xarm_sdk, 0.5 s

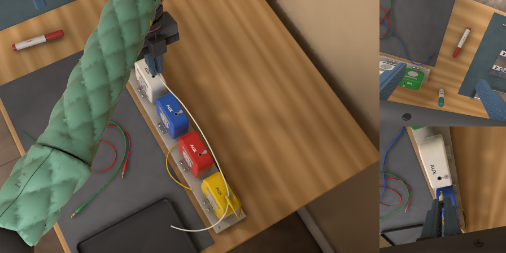R 1006 -202 161, -3 -26 -97, 100 -8 -1, 6. L 853 31 299, 0 0 -100, 0 100 0, 110. Camera 764 -611 1004, 25 28 -93, 83 -56 6
right.set_servo_cartesian([1005.7, -202.2, 161.1, -179.3, 14.9, 85.7])
right.set_gripper_position(43)
left.set_servo_cartesian([853.2, 31.5, 299.3, 179.9, -0.1, -179.9])
left.set_gripper_position(850)

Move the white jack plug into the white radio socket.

right.set_servo_cartesian([1006.2, -195.6, 148.1, -179.4, 14.8, 85.7])
right.set_gripper_position(0)
left.set_servo_cartesian([852.9, 31.0, 299.6, 179.9, 0.0, -180.0])
